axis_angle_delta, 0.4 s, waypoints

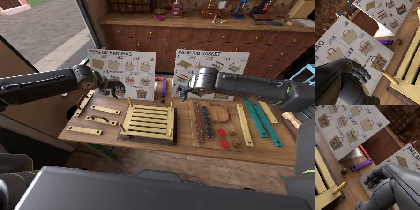R 496 -77 165, 0 0 -100, 93 36 0, 38, tips 13 14 105, 18 64 106, 3 65 105, -11 65 102, -23 66 91. L 491 251 149, 1 -1 -100, -91 41 -1, 38, tips 12 -14 105, 17 -65 106, 3 -64 105, -11 -64 103, -24 -65 92. Base. Camera 127 9 571, 59 6 -80, 10 -99 0

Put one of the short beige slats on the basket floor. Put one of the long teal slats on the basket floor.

right position: -0.2 -13.8 -1.6; rotation: 0.01 0.00 -1.00 26.7; gripper: 3.9; thumb: 0.0 0.0 0.0; index: 0.0 0.0 0.0; middle: 0.0 0.0 0.0; ring: 0.0 0.0 0.0; little: 0.0 0.1 0.0
left position: -2.0 11.3 -6.4; rotation: 0.04 0.03 1.00 14.9; gripper: 3.9; thumb: 0.0 0.0 0.0; index: 0.0 0.0 0.0; middle: 0.0 0.0 0.0; ring: 0.0 0.0 0.0; little: 0.0 -0.1 0.0
base: 0.0 0.0 0.0
